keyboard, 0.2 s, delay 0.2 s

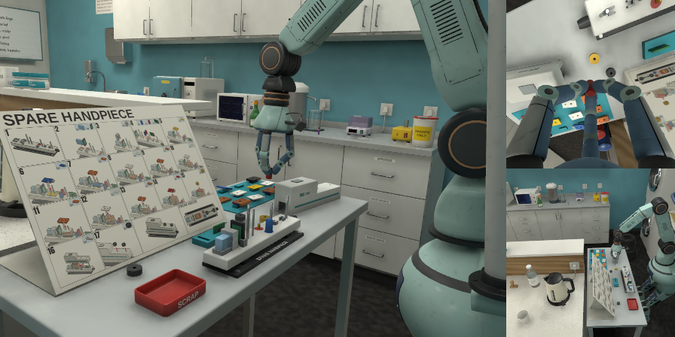R 48 204 924, -5 100 -4, -99 -5 -12, 8, tips 0 -12 145, 10 6 145, -11 6 145. Base. Camera 327, 1 22 98, 100 -4 0

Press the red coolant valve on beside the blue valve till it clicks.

> a8 r16 s42 e2 z20
